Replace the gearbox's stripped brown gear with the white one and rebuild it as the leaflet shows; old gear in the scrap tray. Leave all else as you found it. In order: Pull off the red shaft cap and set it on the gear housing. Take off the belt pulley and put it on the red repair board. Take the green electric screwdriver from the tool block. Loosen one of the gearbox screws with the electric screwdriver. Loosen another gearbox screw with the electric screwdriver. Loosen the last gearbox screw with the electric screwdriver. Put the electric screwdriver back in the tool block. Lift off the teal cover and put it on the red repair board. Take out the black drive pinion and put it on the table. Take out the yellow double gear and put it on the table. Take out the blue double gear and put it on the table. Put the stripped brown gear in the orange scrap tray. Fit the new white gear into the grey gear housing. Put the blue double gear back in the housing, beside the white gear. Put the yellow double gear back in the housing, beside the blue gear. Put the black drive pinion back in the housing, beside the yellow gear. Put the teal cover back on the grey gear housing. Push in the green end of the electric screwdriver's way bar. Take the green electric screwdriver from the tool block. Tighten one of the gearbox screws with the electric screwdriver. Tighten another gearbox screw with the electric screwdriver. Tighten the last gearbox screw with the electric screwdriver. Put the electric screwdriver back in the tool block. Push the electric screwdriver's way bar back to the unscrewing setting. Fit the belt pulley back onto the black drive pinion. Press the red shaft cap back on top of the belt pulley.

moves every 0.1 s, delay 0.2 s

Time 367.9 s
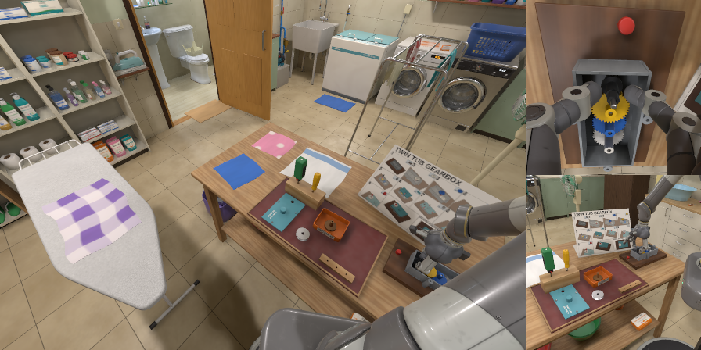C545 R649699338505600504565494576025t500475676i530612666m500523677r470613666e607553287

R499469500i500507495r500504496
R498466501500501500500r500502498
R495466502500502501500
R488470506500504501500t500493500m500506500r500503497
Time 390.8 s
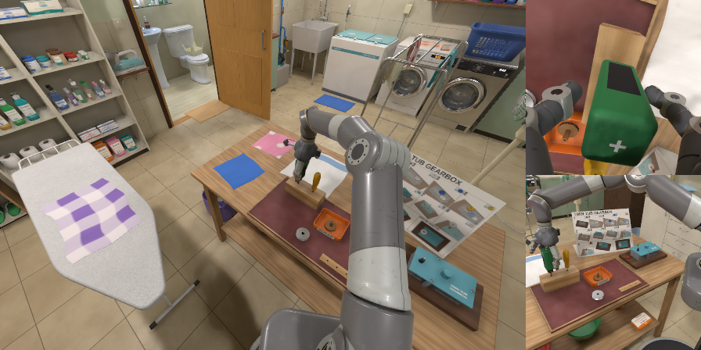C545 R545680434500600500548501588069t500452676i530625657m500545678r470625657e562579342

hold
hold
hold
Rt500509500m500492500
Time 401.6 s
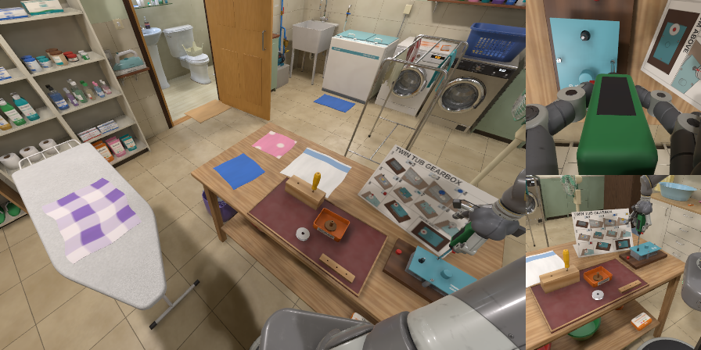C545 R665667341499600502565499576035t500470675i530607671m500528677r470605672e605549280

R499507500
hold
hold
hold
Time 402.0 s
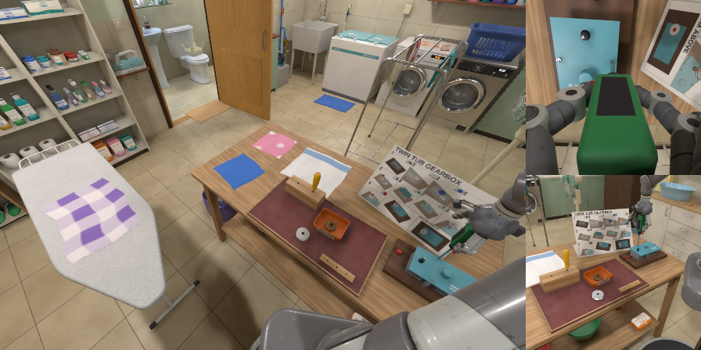C545 R666667341499600502564499577035t500470674i530607671m500528677r470605672e605549280

hold
hold
hold
hold
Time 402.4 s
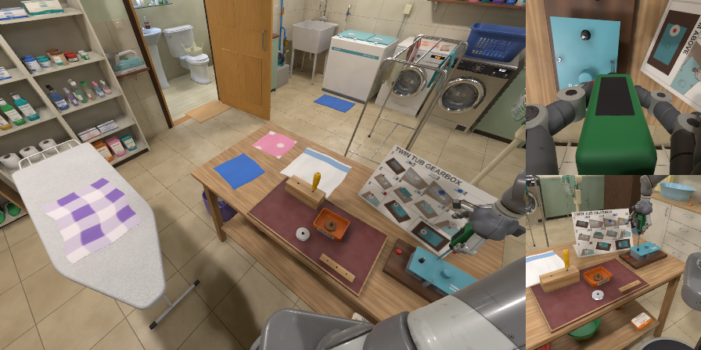C545 R665667341499600502563499577035t500470675i530607671m500528677r470606672e605549280

hold
R500507499500501501500
R500506499500496501500
R500504499500493500500
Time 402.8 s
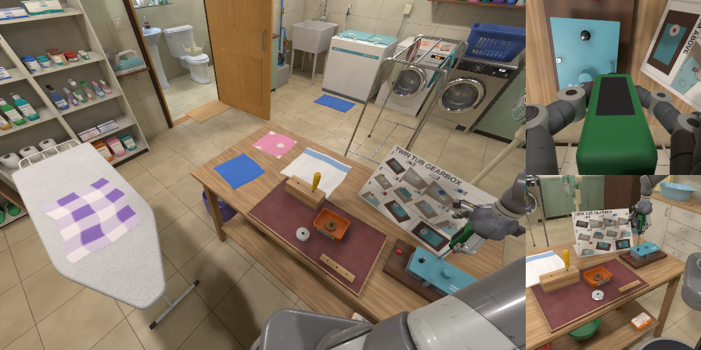C545 R665667341499600502564499577035t500470674i530607671m500528677r470606672e605549280

R500498499500496500500
R500490499
R501482498e496495494
R502475495
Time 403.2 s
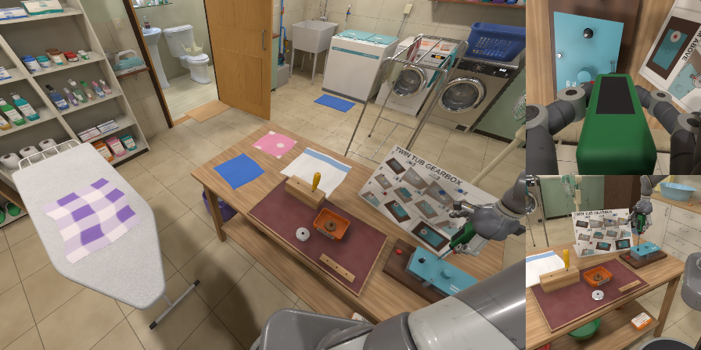C545 R665667340498600502557499582035t500470675i530607671m500528677r470606672e605549279

R506478487500502500500
R509490478500503501500t500526491i500499500m500461482r500502498
R516498467500503500500t500525491
R519501459500504500500i500498501
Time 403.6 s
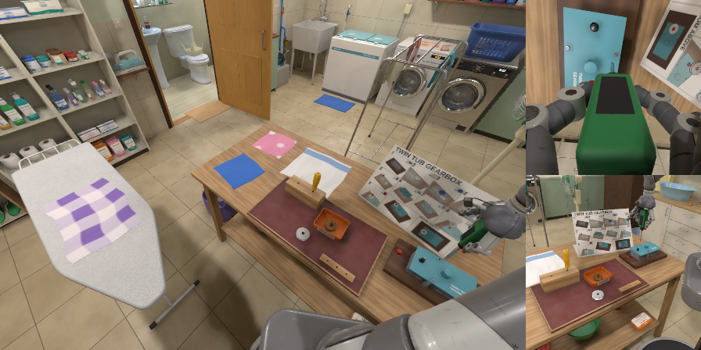C545 R667659337499600502559499581035t500469675i530607671m500528677r470606672e604546276

R518501458500504500500i500495502m500462483
R517501463500503500500t500524492i500495503
R513501472499503501500
R508501480i500495502
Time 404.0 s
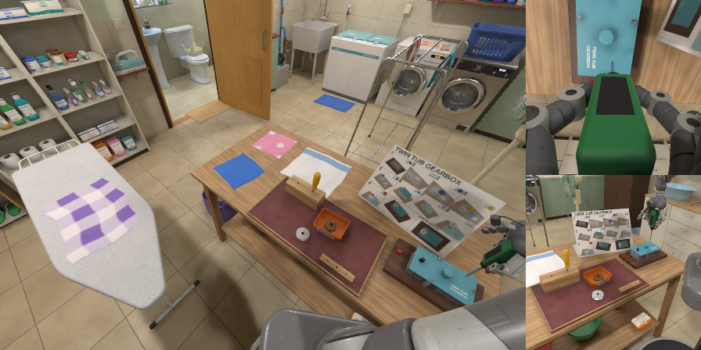C545 R674659322499600502563499578035t500469675i530604672m500528677r470602674e604545269

R504500490i500497501
R501499497500500499500
Rt500524492i500497501m500463484
hold
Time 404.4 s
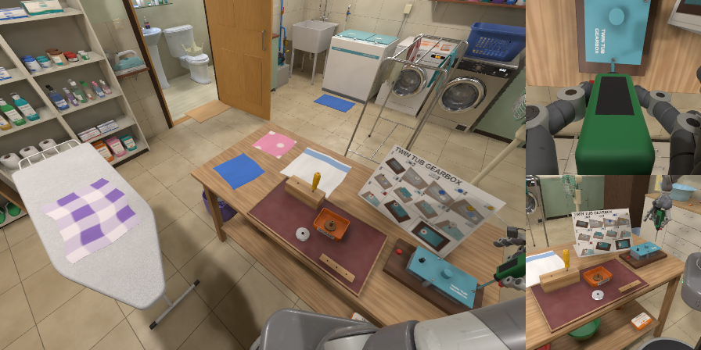C545 R678660313498600502565500576035t500469675i530598675m500528677r470602674e605545266

R500500500
R501506499
R501511499
R501511500
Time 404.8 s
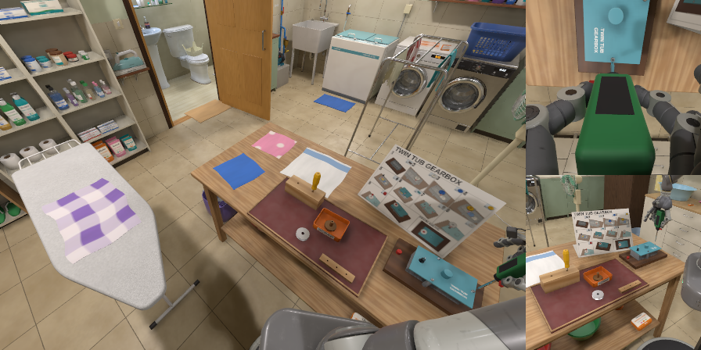C545 R678661313499600502565499576035t500469675i530595676m500528677r470602674e604545266

R500508500
R499507500
R499506500t500523492m500464484
R500506500
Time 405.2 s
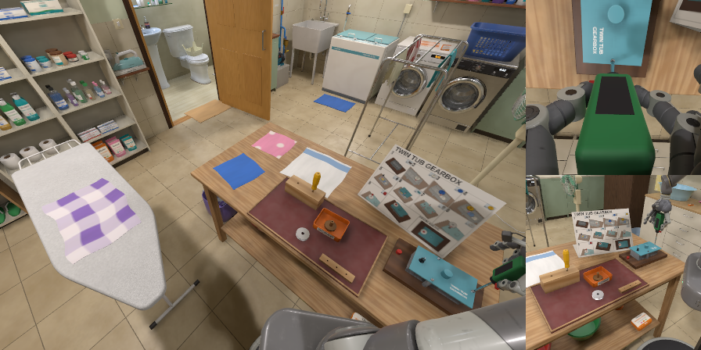C545 R679665312499600502565500576035t500469675i530595676m500528677r470602674e606547266

R500508500
hold
R499508500t500524492m500462484
hold
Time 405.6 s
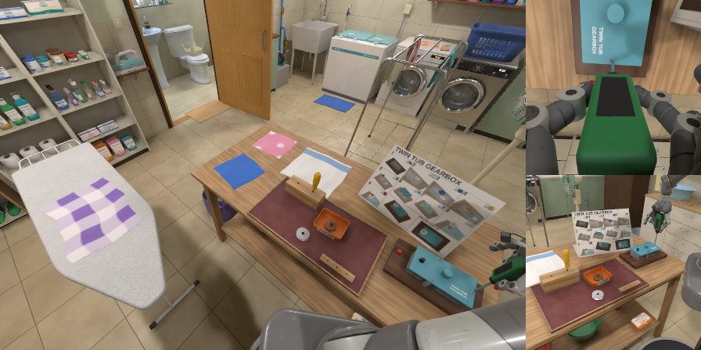C545 R679666313499600502565499576035t500470675i530595676m500528677r470602674e607547267

hold
hold
R499508500
hold
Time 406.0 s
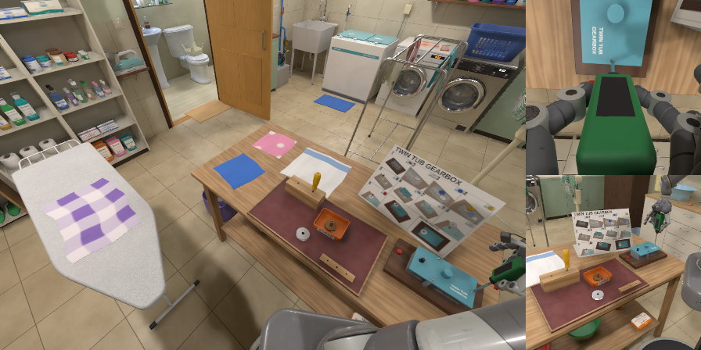C545 R679666313499600502565499576035t500470675i530595676m500528677r470602674e607547267

R499508500
hold
R499508500
hold
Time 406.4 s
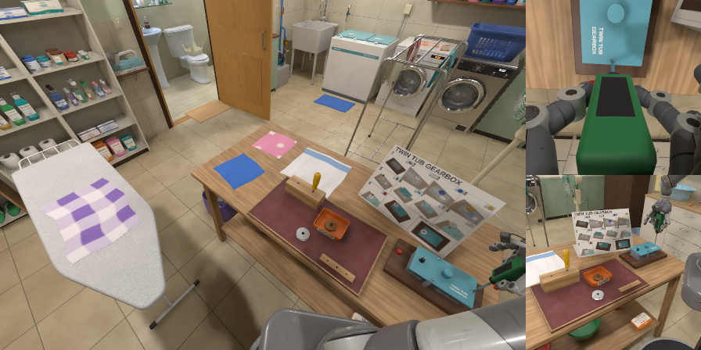C545 R679666313499600502565499576035t500470675i530595676m500528677r470602674e607547267

R499508500
hold
R499508500
hold
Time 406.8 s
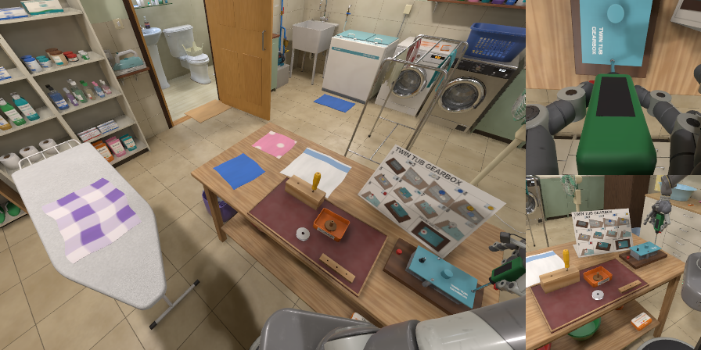C545 R679666313499600502565499576035t500470675i530595676m500528677r470602674e607547267

R499508501
hold
R499508500
hold
